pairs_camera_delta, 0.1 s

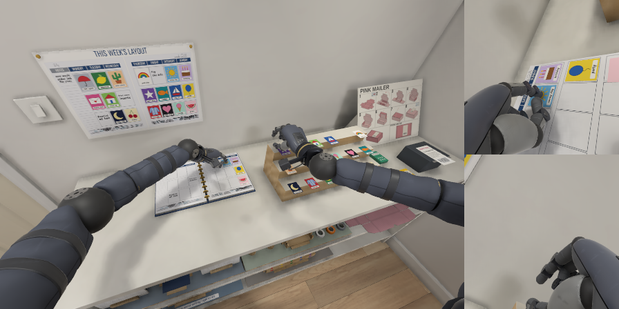R 158 -55 668, -29 8 95, -13 -99 4, 10, tips 15 29 125, 15 66 126, 6 44 74, -10 40 66, -21 39 60. L -74 66 804, 3 72 70, -54 60 -59, 0, tips 33 -78 94, 29 -112 121, 6 -41 64, -10 -37 59, -22 -38 54. Base. Head -9 42. Camera 605, 0 -74 -67

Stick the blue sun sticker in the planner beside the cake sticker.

R: position x=+52 y=-11 z=-10 rotation rx=+0.0 ry=+1.0 rz=-1.1 grip=-1 thumb thumb_x=+0 thumb_y=-1 thumb_z=+0 index index_x=+0 index_y=-1 index_z=+0 middle middle_x=+0 middle_y=+0 middle_z=+0 little little_x=-1 little_y=+0 little_z=-1 | L: position x=+8 y=-1 z=-10 rotation rx=-0.6 ry=-0.4 rz=+0.5 thumb thumb_x=+0 thumb_y=+0 thumb_z=+0 index index_x=+0 index_y=-2 index_z=+0 middle middle_x=+0 middle_y=+0 middle_z=+0 ring ring_x=+0 ring_y=+0 ring_z=+0 little little_x=+0 little_y=+0 little_z=+1 | base forward=+0 left=+0 turn_left=+0.0
